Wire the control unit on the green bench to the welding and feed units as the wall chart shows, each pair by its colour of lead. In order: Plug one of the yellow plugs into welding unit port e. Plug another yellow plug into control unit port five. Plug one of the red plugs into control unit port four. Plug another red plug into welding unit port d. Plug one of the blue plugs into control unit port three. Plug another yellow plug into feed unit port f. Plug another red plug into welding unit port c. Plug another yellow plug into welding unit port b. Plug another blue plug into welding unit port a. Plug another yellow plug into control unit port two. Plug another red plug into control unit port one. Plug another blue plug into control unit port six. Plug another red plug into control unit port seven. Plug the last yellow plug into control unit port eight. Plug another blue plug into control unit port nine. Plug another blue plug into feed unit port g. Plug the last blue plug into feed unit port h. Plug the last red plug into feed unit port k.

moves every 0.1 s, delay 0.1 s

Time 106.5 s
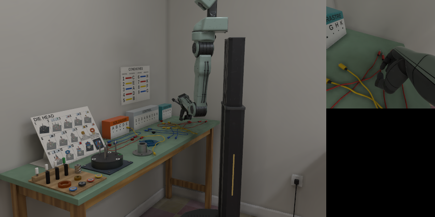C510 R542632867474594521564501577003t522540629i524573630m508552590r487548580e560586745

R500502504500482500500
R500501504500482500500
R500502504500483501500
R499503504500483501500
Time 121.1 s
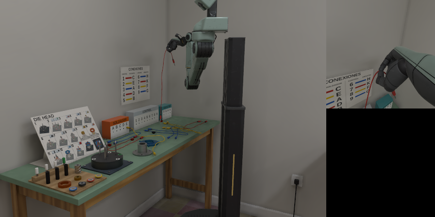C510 R509486870439572532492454588000t523548628i525562631m508554577r486551568e552545814

R515498540500520496500r500501499
R514499538499520497500
R513501537498520497500
R513506534496519497500
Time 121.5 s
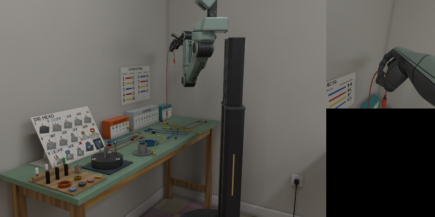C510 R516486888453576546515456588000t523548628i528562631m508554576r486552567e546541816

R512510531494518498500
R512513529492518499500
R512515527491518499500
R512516527492518499500
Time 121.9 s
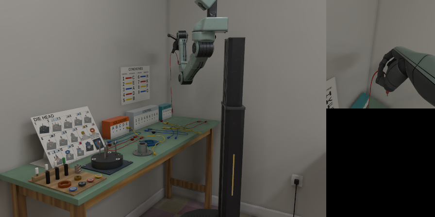C510 R523491902467582547537465586000t523548628i528562631m508554576r486552567e541536818

R514518527493518499500
R520525525494518499500
R525533523496518499500
R530539521498518500500
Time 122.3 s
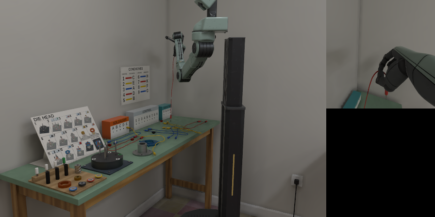C510 R531501913480587545559474577000t523548628i528562631m508554576r486552567e539535819

R532542520500518500500
R533543519501518499500
R533544518500518499500
R535544514500518500500
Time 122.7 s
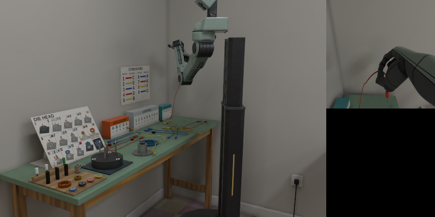C510 R545519922493588547577475559000t523548628i528562631m508554576r486552567e543541816

R537542508501517500500
R539541501501516499500
R540540496500515499500
R540540494500515500500
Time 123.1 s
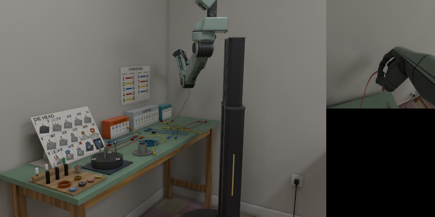C510 R562538925505588548589474538000t523548628i528562631m508554576r486552567e548547812

R540541493500515500500t500505498i499495497
R535542487500514500500t499503499i498497498
R529539482500512499500m500500501r500499501
R516523487500507499500t500504498i500495497
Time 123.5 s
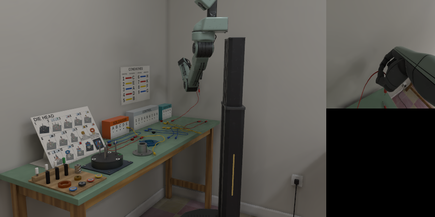C510 R579556920515588546595475518000t522547629i525562631m508554576r486552567e553554807

R504507495t501503498i501496497
Rt501504498i501495497
Rt501503499i501496498m500500501r500500501
R501501499
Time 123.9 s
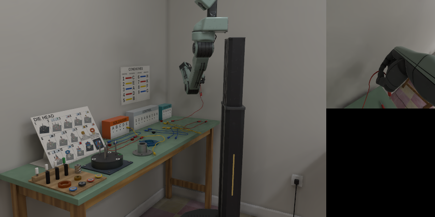C510 R582560918517587545596474514000t522547628i525562631m508554577r486551568e553555806

R505516485499503500500m500500501r500500501
R509533469500507500500
R510541461500509500500
R507541461500509500500t501504498
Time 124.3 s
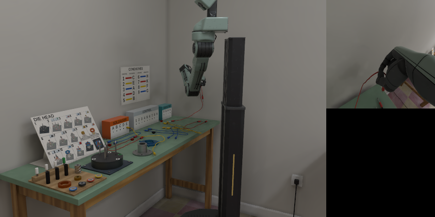C510 R585570909520588544596474507000t522547629i525562631m508554578r486551569e554564797

R492539464500509500500t501505498i501495497
R476537467499509500500i501494496m500500499r500500499
R464533470499509500500t501506497i501493496
R459531471500509499500t501507497m500500498
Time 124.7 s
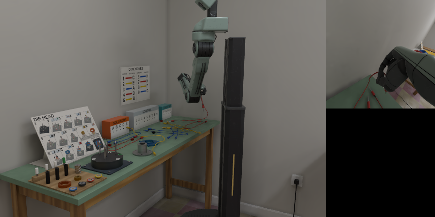C510 R579587893526588541597474494000t522547629i525562631m508554578r486551569e551571786

R455529474500508499500t501507496i501492495
R453527478501506499500r500501499
R449523484503504498500
R445519490505502497500
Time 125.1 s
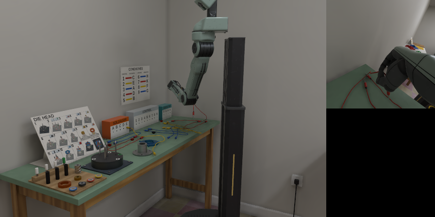C510 R560599882532586540595473483000t522548628i525562631m508554576r486552568e542572781

R442517494506500497500
R445518495506500499500
R465526498503501505500
R488534503500502512500
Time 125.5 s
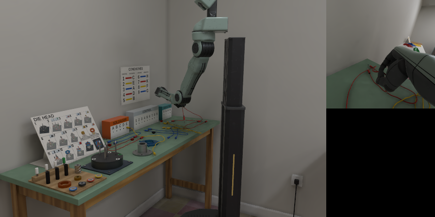C510 R536607880535581548594471479000t522548628i525562631m508554576r486552567e532569783

R509538506497503517500
R522537508496503519500
R529538509496502516500
R531537509497502511500
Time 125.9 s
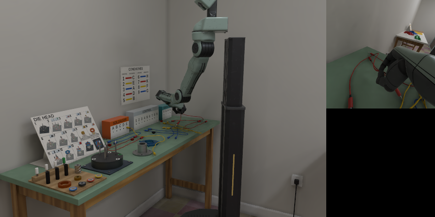C510 R541625883517589543597493475000t522548628i525562631m508554576r486552567e538569785

R529534507498501506500
R526529506t501507497
R521522505t500500501i500500501m500500502r500499502
R515516504t500502500i500499499m500497505r500499506
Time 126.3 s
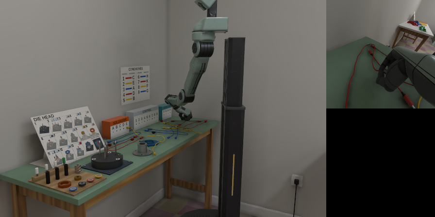C510 R552639886511591541597500474000t522548628i525562631m508554576r486552567e543568788

R509508502t500497500i499506500m500499511r500496509
R503502501500500500500t501493500i499510499m500500507r500499508
Rt501489499i499513498m500500504r500499506
Rt501487501i499514499m500500503r500500504
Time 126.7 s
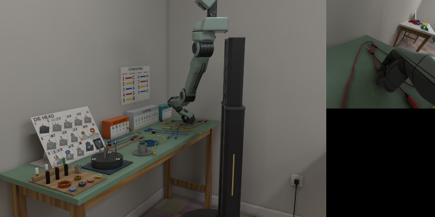C510 R556642887511591541597500474000t522543629i524570631m508552585r487549577e544568790

R500500499t500489500i499511500r500499502
Rt500490500i499509500m499501504
Rt499490499i498508500
Rt498490505i497509505
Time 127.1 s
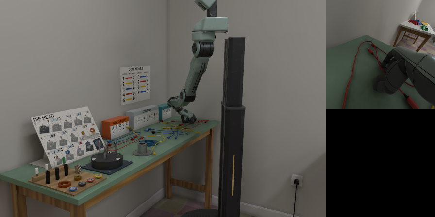C510 R556642887511591541597500474021t522528629i523585630m508552589r487549580e544568789

Rt496489511i497509510
Rt496490515i498507513
Rt499490514i499513516
Rt498484511i500513512
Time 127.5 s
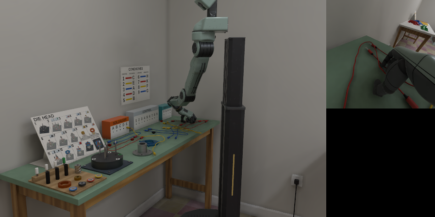C510 R556640887511590541597500474033t520521640i520593642m507553590r487548580e544568789

Rt500484506i500513507
Rt498490501i500515502
Rt499489500i499508500
Rt498498500i499499498m500500498r500500499
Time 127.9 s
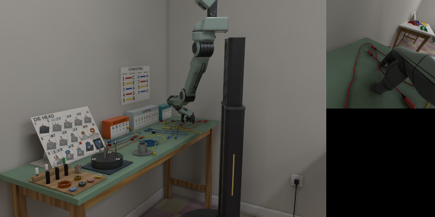C510 R555639887512590542597499474049t522508649i521601652m507553590r487548580e544568789

Rt498504501i499490498m501499496r500500496
R501513500t497510500i499488498
R500503500i499489498m500500496r500500496
R500490500t497509500i499492498m500500496r500500497
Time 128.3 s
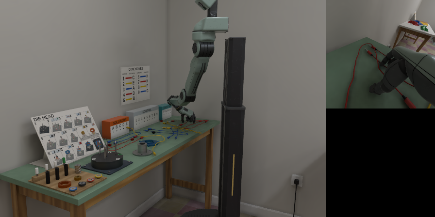C510 R556639887511590541597500474049t523506649i521596650m508552586r487549576e544569788

R501475501t497503500i499500496m500500496r500500497
R500464500t499494499i499516501m500500505r500500505
R501475498i499514502
R500491499
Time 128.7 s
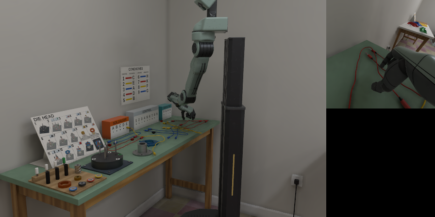C510 R556628887511591541597500474047t520509649i520600649m508552586r487548576e545570786

Ri500503500r500500502
Rm500500501
Ri500501500
hold
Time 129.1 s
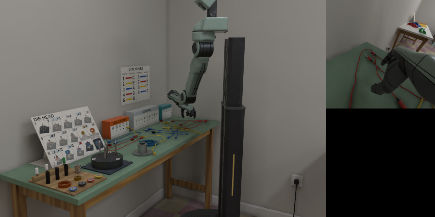C510 R556628887511591540597500474053t519507648i519605650m508552589r487548580e545570786

hold
hold
R491499491500498500500t500503500i500497500
R482498482500495500500t500505499i500494497
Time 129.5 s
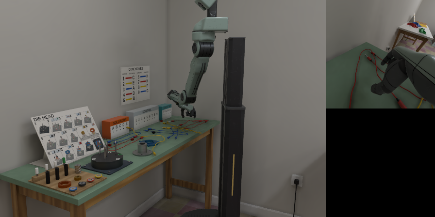C510 R555627886511591541597500474053t519507648i519606650m508552590r487548580e545571785

R480498477500489500500t500509493i500491491
R482498478499484500500t501511485i501491486
R484499481499482500500t502510482i502491484
R485500484499481500500t502507487i502491490
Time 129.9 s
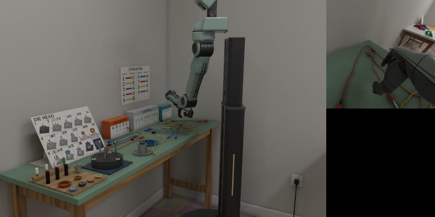C510 R546626877503591541600500493034t520519638i520593638m508552590r487548580e547578771

R486500486499481500500t502507494i502491495
R487499486499481501500t500509498i501490499
R488499486499481501500t500509500i501495500
R488499486500482500500i501495500
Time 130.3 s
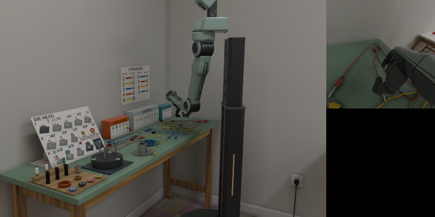C510 R540626870491592539598500522019t522529629i523581630m508552590r487548580e551583758

R488499487500482500500t500501500i500497500
R488500488499481500500i500497500
R489499488499481500500t500501500
R489499488500481500500t500504500
